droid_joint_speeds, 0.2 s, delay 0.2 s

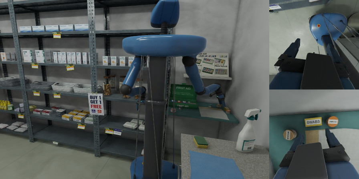R joints 31 31 67 -15 -83 44, 560 -578 68, 9 -36 -93, -97 -25 1, 76. L joints -6 -52 137 0 -85 -4, 130 210 17, 0 0 -100, -17 -98 0, 94. Torso joints 741. Base. Camera -1279 -303 594, 90 38 -23, 40 -92 2

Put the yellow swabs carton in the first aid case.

[0.05, 0.19, -0.36, -0.02, 0.13, 0.09, 0.19, 0.00, 0.00, 0.00, 0.00, 0.00, 0.00, 0.00, 0.000, 0.000, 0.000, 0.00]
